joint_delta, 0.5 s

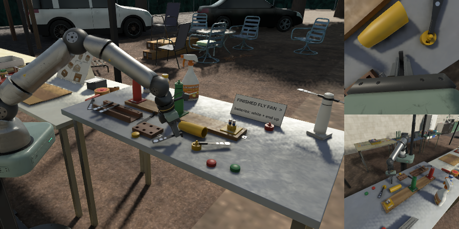R joints -27 49 -38 83 49 46 132, 706 53 42, 30 11 -95, 33 -94 0, 11. Torso joints 501. Base. Camera 684 -920 566, 1 91 -41, 100 -1 0

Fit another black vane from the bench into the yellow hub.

R550590421291460683713497 B500500500
